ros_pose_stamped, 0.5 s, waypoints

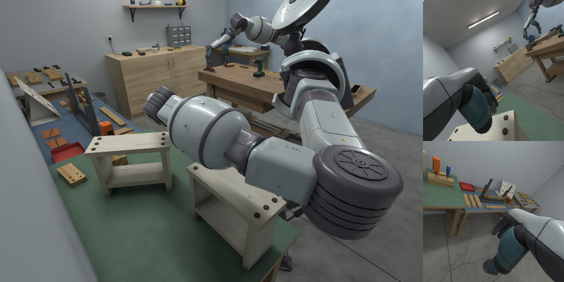R 565 -337 337, -1 0 -100, 96 27 0, 70, tips 21 13 153, 30 103 155, 6 103 155. L 562 373 277, 32 -34 -88, -61 64 -47, 0, tips 29 -55 100, 26 -60 154, 8 -54 93. Base. Camera 138 998 646, 28 -80 -53, -94 -33 0
right_pose: {position: {x: 0.5646, y: -0.3374, z: 0.3372}, orientation: {x: -0.604, y: -0.797, z: 0.001, w: 0.002}}
right_gripper: {position: 0.0697}
right_thumb: {thumb_x: 0.0210, thumb_y: 0.0129, thumb_z: 0.1532}
right_index: {index_x: 0.0299, index_y: 0.1028, index_z: 0.1547}
right_middle: {middle_x: 0.0062, middle_y: 0.1031, middle_z: 0.1546}
left_pose: {position: {x: 0.5623, y: 0.3729, z: 0.2766}, orientation: {x: -0.360, y: 0.901, z: -0.224, w: 0.090}}
left_gripper: {position: 0.0000}
left_thumb: {thumb_x: 0.0294, thumb_y: -0.0548, thumb_z: 0.0997}
left_index: {index_x: 0.0262, index_y: -0.0602, index_z: 0.1536}
left_middle: {middle_x: 0.0083, middle_y: -0.0544, middle_z: 0.0929}
base: {forward: 0.0000, left: 0.0000, turn_left: 0.000}

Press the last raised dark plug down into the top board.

right_pose: {position: {x: 0.5645, y: -0.3375, z: 0.3370}, orientation: {x: -0.604, y: -0.797, z: 0.001, w: 0.003}}
right_gripper: {position: 0.0698}
right_thumb: {thumb_x: 0.0205, thumb_y: 0.0128, thumb_z: 0.1532}
right_index: {index_x: 0.0298, index_y: 0.1030, index_z: 0.1548}
right_middle: {middle_x: 0.0062, middle_y: 0.1029, middle_z: 0.1545}
left_pose: {position: {x: 0.5614, y: 0.3722, z: 0.3054}, orientation: {x: -0.360, y: 0.901, z: -0.224, w: 0.090}}
left_thumb: {thumb_x: 0.0294, thumb_y: -0.0549, thumb_z: 0.0994}
left_index: {index_x: 0.0263, index_y: -0.0589, index_z: 0.1535}
left_middle: {middle_x: 0.0081, middle_y: -0.0543, middle_z: 0.0925}
base: {forward: 0.0001, left: 0.0000, turn_left: 0.000}
